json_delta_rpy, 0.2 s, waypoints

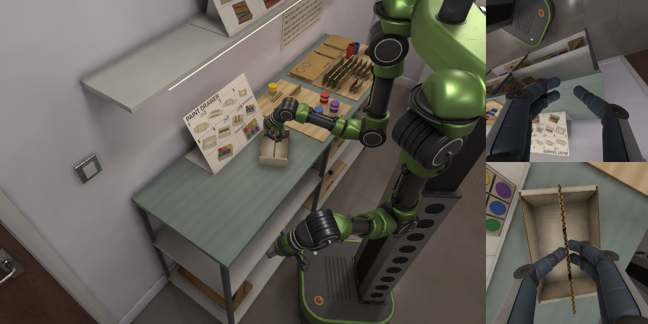R 415 -342 947, -12 -25 -96, -99 8 10, 0, tips 0 -8 145, 12 8 147, -12 8 146. L 395 301 1076, 15 -35 -92, 86 50 -5, 20, tips 0 19 145, 12 -18 147, -12 -18 147. Base. Camera 458 840 2062, 6 -67 -74, -100 -7 -2

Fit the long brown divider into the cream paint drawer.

{"right": {"position": {"x": -0.7, "y": 1.2, "z": -13.5}, "rotation": {"roll": -1.1, "pitch": 0.1, "yaw": 0.0}, "thumb": {"thumb_x": 0.0, "thumb_y": 13.1, "thumb_z": -6.1}, "index": {"index_x": 0.0, "index_y": -12.8, "index_z": -5.8}, "middle": {"middle_x": 0.0, "middle_y": -11.9, "middle_z": -5.0}}, "left": {"position": {"x": -0.2, "y": -0.1, "z": 0.1}, "thumb": {"thumb_x": 0.0, "thumb_y": 0.6, "thumb_z": 0.2}, "index": {"index_x": 0.0, "index_y": -0.4, "index_z": 0.6}, "middle": {"middle_x": 0.0, "middle_y": -0.4, "middle_z": -0.2}}}
